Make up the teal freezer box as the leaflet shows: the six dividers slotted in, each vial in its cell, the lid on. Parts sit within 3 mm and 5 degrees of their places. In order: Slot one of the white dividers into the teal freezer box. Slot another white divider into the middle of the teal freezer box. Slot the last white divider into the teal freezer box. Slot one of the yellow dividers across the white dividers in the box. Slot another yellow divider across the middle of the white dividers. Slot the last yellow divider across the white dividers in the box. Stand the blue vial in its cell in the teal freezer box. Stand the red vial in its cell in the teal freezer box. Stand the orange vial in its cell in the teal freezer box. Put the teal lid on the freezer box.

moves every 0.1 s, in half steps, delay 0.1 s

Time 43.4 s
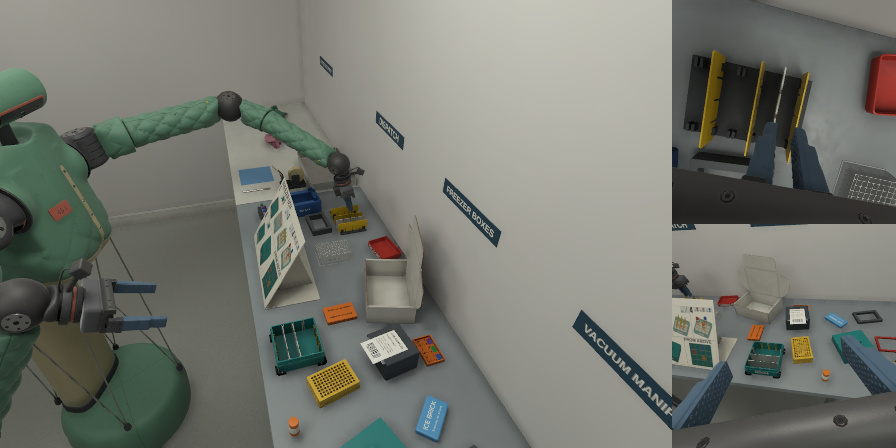C536 R414646386580543541551487415110e298723342 L517733600522597505526500403016e393637644

Le514512482
L498496502
hold
hold
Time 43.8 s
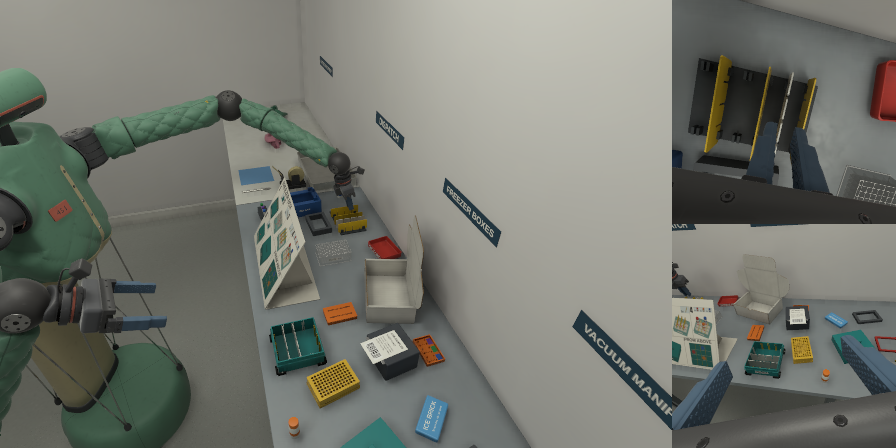C536 R414646386580543541551487415110e298723342 L517733602522597506527500404016e393637644

hold
L498500502
hold
hold
hold
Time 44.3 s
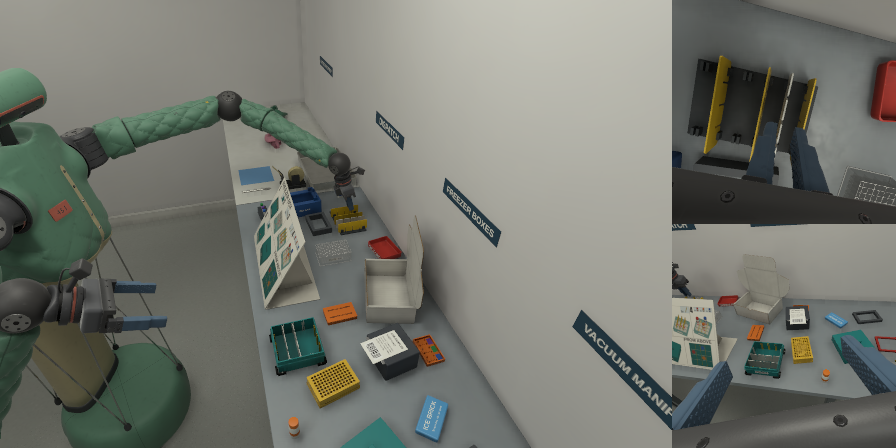C536 R414646386580543541551487415110e298723342 L517733602522597506527500404016e393637644

L501510504
L507524505
L511542507500500502500
L513548506
L513546504
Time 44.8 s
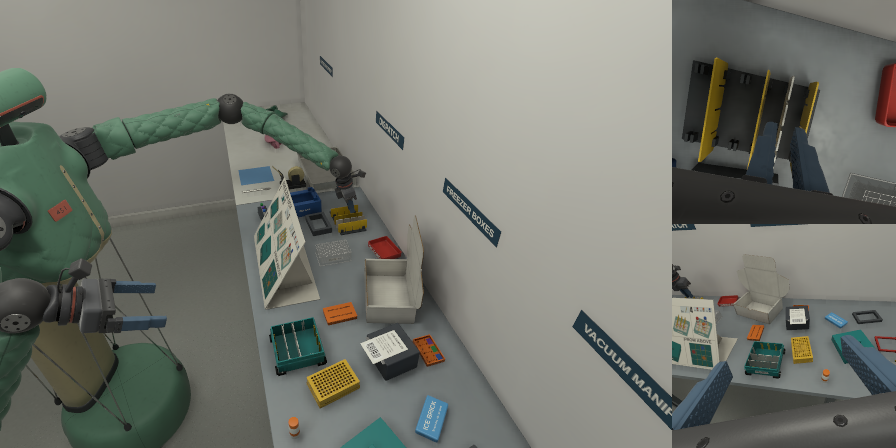C536 R414646386580543541551487415110e298723342 L519738603522597506527500404016e394641642

L509540505
L505530503
L503524504
L500510502
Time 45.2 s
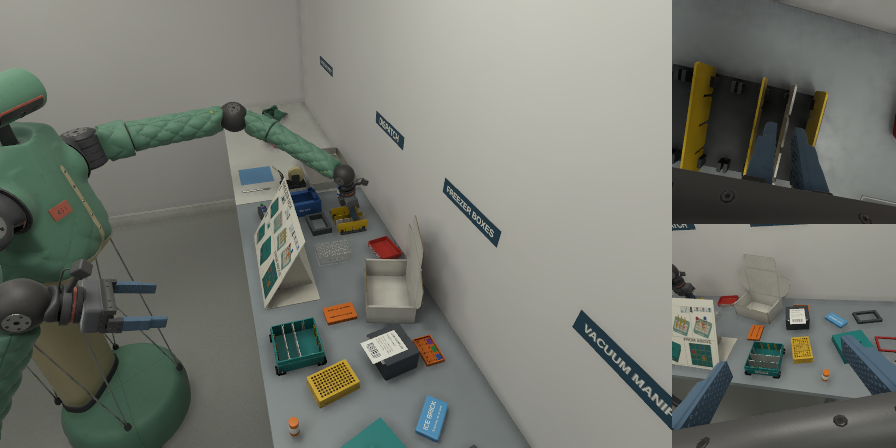C536 R414646386580543541551487415110e298723342 L521748603521598506527500404016e397647639

L498504502
hold
hold
L498498502500500500484
hold
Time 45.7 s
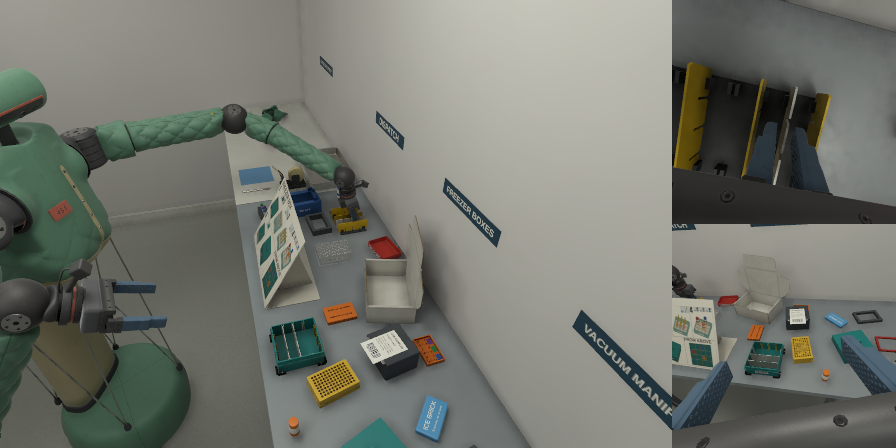C536 R414646386580543541551487415110e298723342 L522749603521598506527500404016e397648638

hold
hold
hold
hold
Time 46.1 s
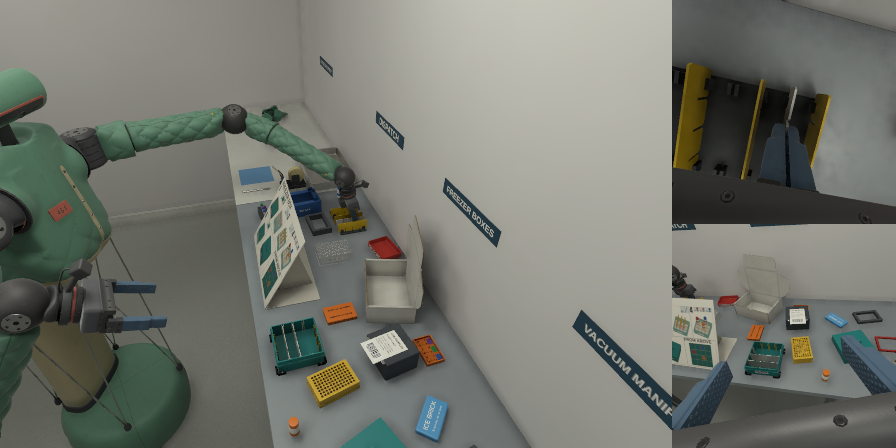C536 R414646386580543541551487415110e298723342 L522749603521598506527500404001e397648638

L496480503
L496460501
L498432500500502500500
L495412495500504500500
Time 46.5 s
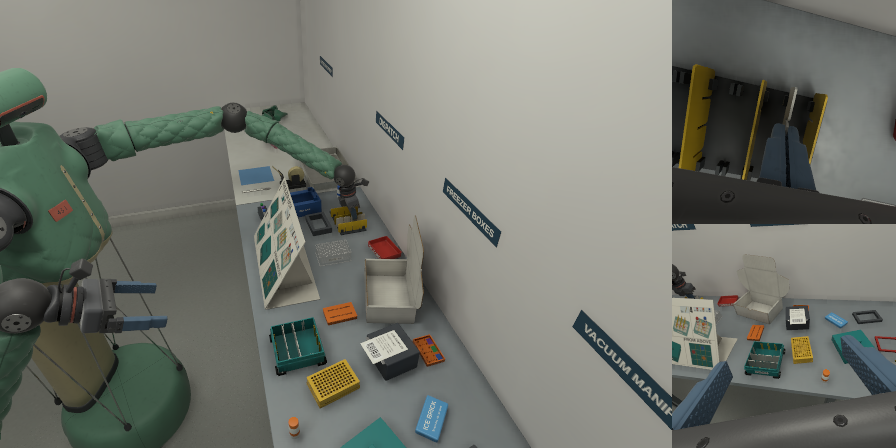C536 R414646386580543541551487415110e298723342 L522746603521598506527500404001e396646639

L493398477500508500500e502456488
L488402455500514500500
L486412429500518500500
L482428416500520500500
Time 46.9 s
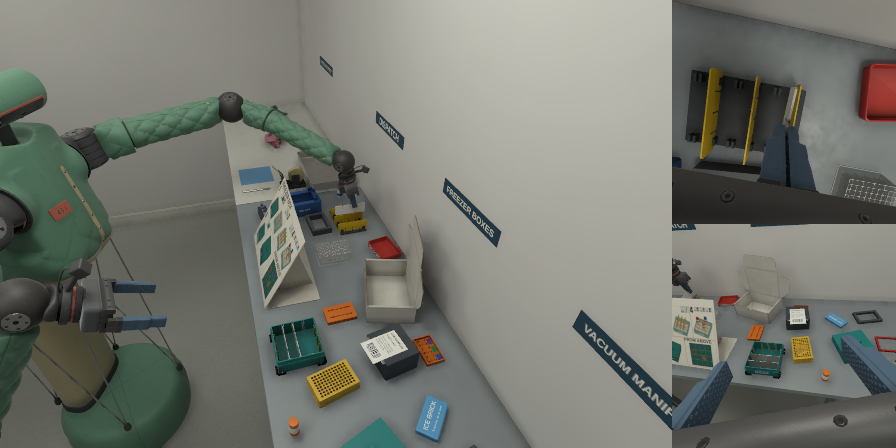C536 R414646386580543541551487415110e298723342 L521727598522597505521500402001e395635640

L482444404500522500500
L482450400500524500500
L483458395500526500500
L483460391500528500500e526492444
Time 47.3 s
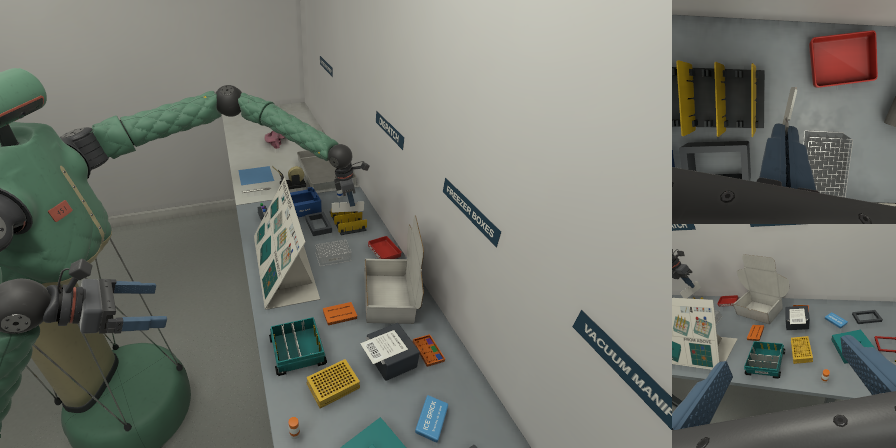C536 R414646386580543541551487415110e298723342 L517715579522597502506501400001e396629637

L483466393500530500500e528494439
L482466387498532500500e527498438
L483474391498530500500e529506435
L484476389498532500500
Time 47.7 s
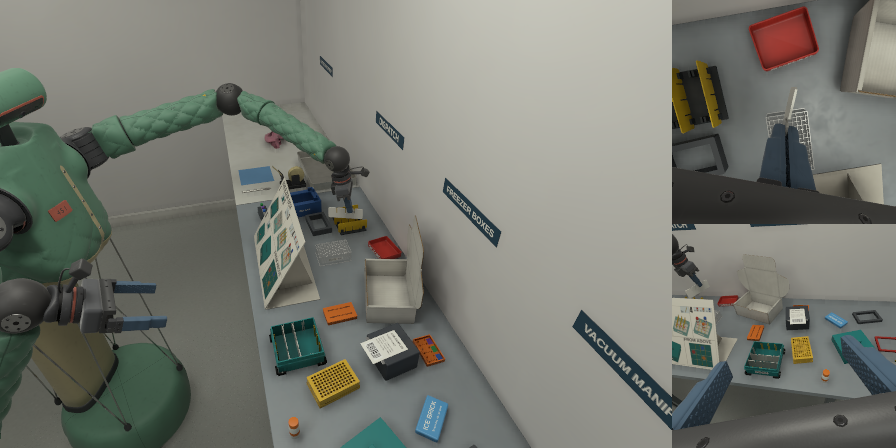C536 R414646386580543541551487415110e298723342 L514708556522597497485501401001e399625628

L485480391500532500500
L483482391500534500500
L480484388500534500500
L480486386500534500500
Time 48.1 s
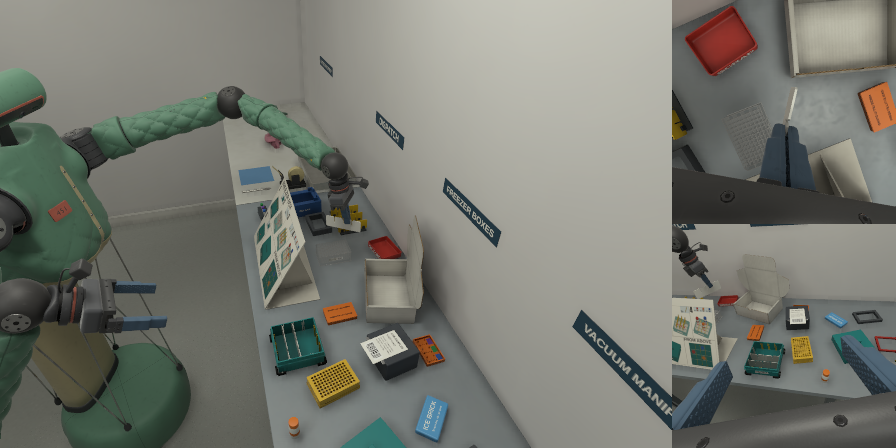C536 R414646386580543541551487415110e298723342 L511704532521598492462501407001e403625617

L480490386500534500500e526520413
L478494390498534500500e524518414
L476498390498534500500
L472500391500532500500
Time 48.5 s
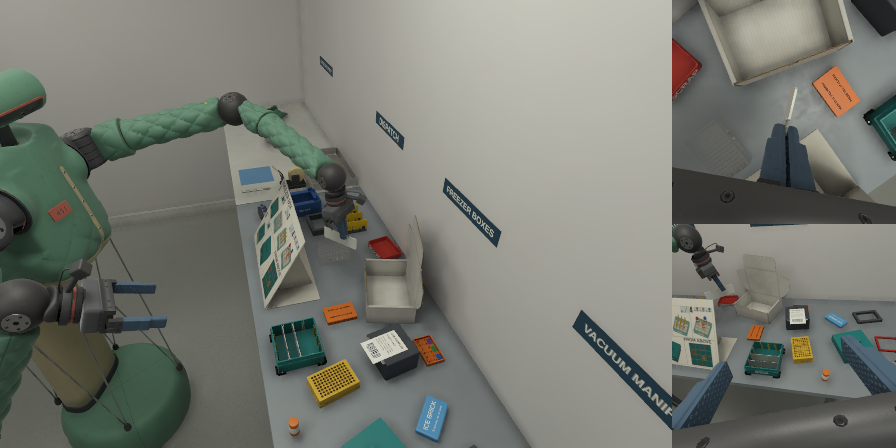C536 R414646386580543541551487415110e298723342 L508703508518598487440501420001e407626603

L468506389500532498500
L468508389500532498500
L465514394498532500500
L461518396498530500500
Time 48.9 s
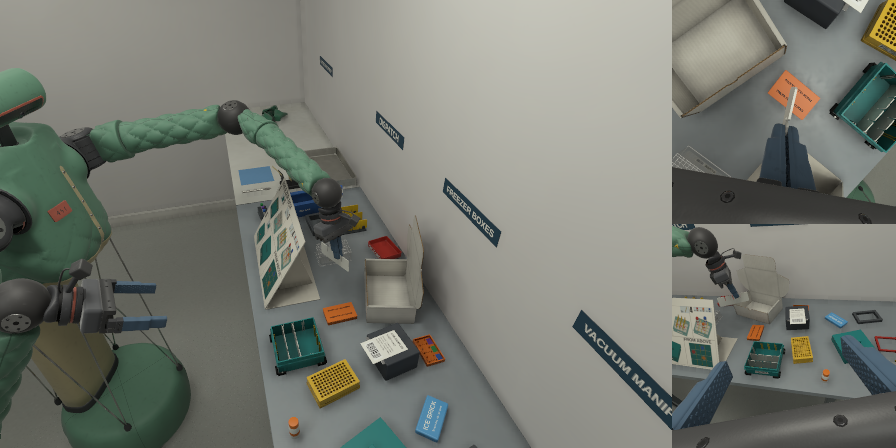C536 R414646386580543541551487415110e298722342 L502704485515598484423501436001e410629589

L458524401500528500500
L452530402500526498500
L451536408500526498500e504538415
L449544414500524500500e500540417
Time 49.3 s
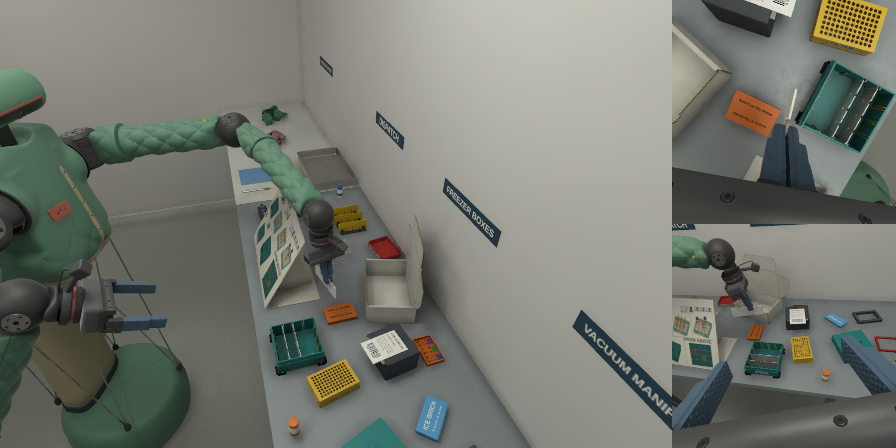C536 R414646386580543541551487415110e298722342 L494710463511598481412501453001e412634575

L448554420500522500500
L447566429498520500500
L458572447498518500500
L469570466500514500500
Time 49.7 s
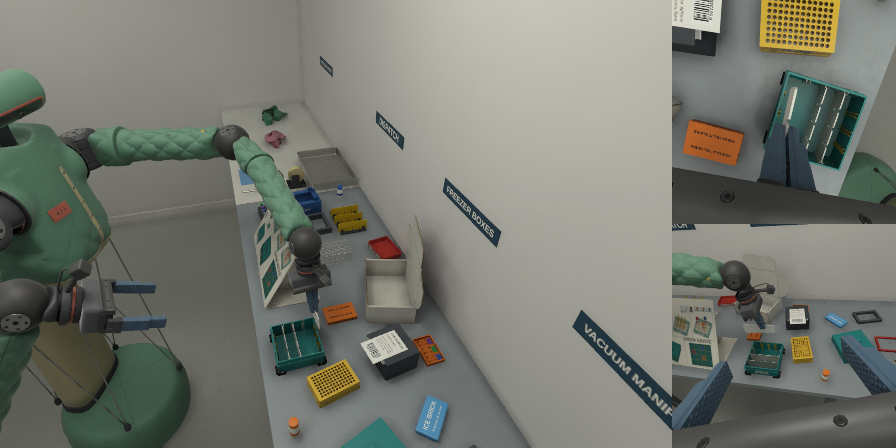C536 R414646386580543541551487415110e298722342 L483722446508598479405501468001e412640563

L482558484
L491540495500504500500
L496516503
L496502503
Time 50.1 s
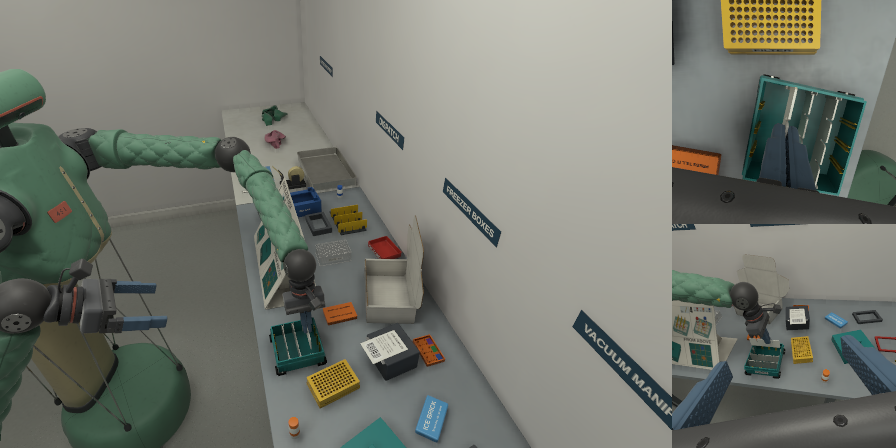C536 R414646386580543541551487415110e299722342 L480734441506598479403501475001e412648559

hold
hold
L500506502
L503516504
